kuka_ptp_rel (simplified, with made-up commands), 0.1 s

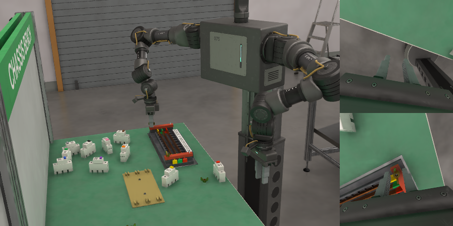R joints 74 82 -126 126 -44 -30 -19, 227 -467 70, 0 0 -100, -63 -77 0, 30. L joints 91 61 -123 128 -63 -18 -45, 351 381 142, 0 0 -100, -30 -95 0, 31. Torso joints 919. Base. Camera 1395 1198 895, -57 -74 -35, -78 63 -4

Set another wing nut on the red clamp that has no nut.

R: PTP_REL {A1 0.04, A2 0.03, A3 0.03, A4 0.10, A5 -0.09, A6 -0.04, A7 0.07}
R: GRIP(41.0)
